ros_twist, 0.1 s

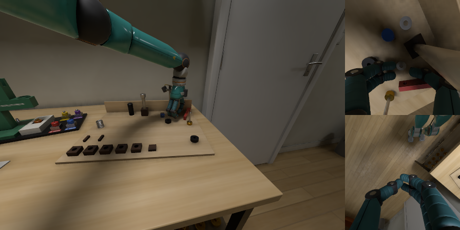R 332 -272 336, 0 1 -100, 0 100 1, 0, tips 0 -7 145, 12 3 146, -12 3 146. L 595 342 21, -2 5 -100, 99 11 -1, 24, tips 0 21 130, 12 -20 130, -12 -20 131. Base. Head 37 26. Camera 181 55 268, 72 54 -44, 60 -80 0

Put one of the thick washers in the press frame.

right_twist: {linear: {x: 0.000, y: 0.000, z: 0.000}, angular: {x: 0.00, y: 0.00, z: 0.00}}
right_gripper: {position: 0.000}
right_thumb: {thumb_x: 0.000, thumb_y: 0.000, thumb_z: 0.000}
right_index: {index_x: 0.000, index_y: 0.000, index_z: 0.000}
right_middle: {middle_x: 0.000, middle_y: 0.000, middle_z: 0.000}
left_twist: {linear: {x: -0.002, y: 0.004, z: -0.016}, angular: {x: -0.01, y: -0.06, z: 0.00}}
left_gripper: {position: 0.024}
left_thumb: {thumb_x: 0.000, thumb_y: 0.000, thumb_z: 0.000}
left_index: {index_x: 0.000, index_y: 0.000, index_z: 0.000}
left_middle: {middle_x: 0.000, middle_y: 0.000, middle_z: 0.000}
cmd_vel: {linear: {x: 0.000, y: 0.000}, angular: {z: 0.00}}
head: {pan: 0.00, tilt: 0.00}
